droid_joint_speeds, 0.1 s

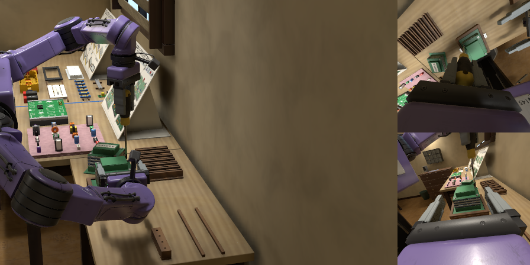R joints 82 76 68 122 22 -52 68, 380 -99 922, 2 100 0, 100 -2 0, 94. L joints 110 28 94 103 -27 -123 -103, 422 44 1039, 0 0 -100, -68 -73 0, 31. Torso joints 677. Base. Camera 120 -1618 1591, 28 90 -35, 96 -29 2

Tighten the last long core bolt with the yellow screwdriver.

[0.00, 0.00, 0.00, 0.00, 0.00, 0.00, 0.00, 0.00, 0.52, -0.02, -0.54, 0.02, 0.07, 0.54, 1.73, 1.00, -0.001, 0.000, 0.000, 0.00]
